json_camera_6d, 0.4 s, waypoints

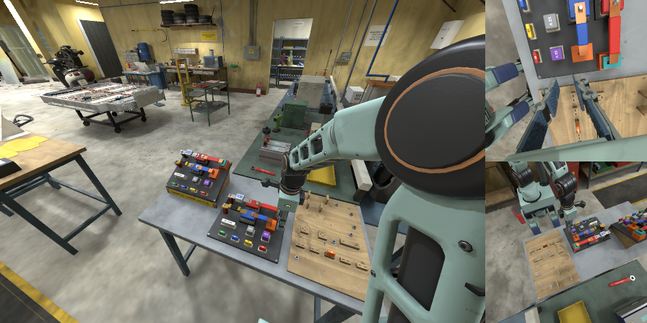R 147 229 620, -1 80 60, 25 -58 78, 29. Base. Camera 691, 0 -81 -59
{"arm": {"position": [0.147, 0.229, 0.620], "rotation": [-0.968, -0.156, 0.199, 0.252, -0.577, 0.777], "gripper": 0.029}, "base": [0.000, 0.000, 0.000]}

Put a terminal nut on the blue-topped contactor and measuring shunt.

{"arm": {"position": [0.204, 0.296, 0.590], "rotation": [-0.975, -0.130, 0.179, 0.221, -0.575, 0.787], "gripper": 0.029}, "base": [0.000, 0.000, 0.000]}
